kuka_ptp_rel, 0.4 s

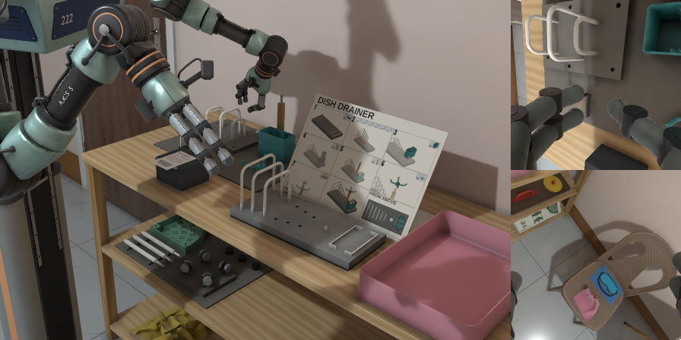R joints 8 14 136 7 -103 62, 504 -284 1233, 65 -10 -75, 41 -79 46, 126, tips 0 -75 146, 12 74 147, -12 74 147. L joints -17 58 78 38 -91 147, 218 668 973, -45 32 -83, 76 -35 -55, 20, tips 0 19 146, 12 -18 147, -12 -18 147. Torso joints 930. Base. Camera 818 -1025 1606, -29 85 -43, 95 33 1

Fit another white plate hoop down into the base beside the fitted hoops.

R: PTP_REL {A1 0.00, A2 -0.99, A3 0.39, A4 -0.92, A5 -0.41, A6 -0.76}
L: PTP_REL {A1 -0.57, A2 2.00, A3 -6.20, A4 3.25, A5 4.91, A6 -4.72}
L: GRIP(20.3)
